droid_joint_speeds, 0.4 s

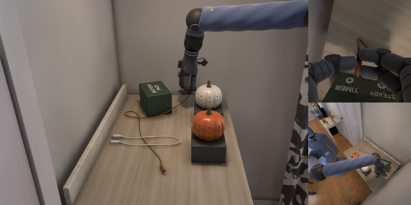R joints 120 16 -124 65 -68 30 -24, 1020 -136 61, 19 7 -98, -95 27 -17, 3, tips 0 -16 159, 15 8 161, -15 12 160. Torso joints 337. Base. Camera -25 560 586, 81 -42 -42, -47 -88 -4

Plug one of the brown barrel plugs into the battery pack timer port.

[-0.17, -0.33, -0.19, -0.61, -0.16, 0.38, -0.25, 1.00, 0.000, 0.000, 0.000, 0.000, 0.000, 0.000, 0.000, 0.000, 0.000, 0.000, 0.000, 0.000, 0.000]
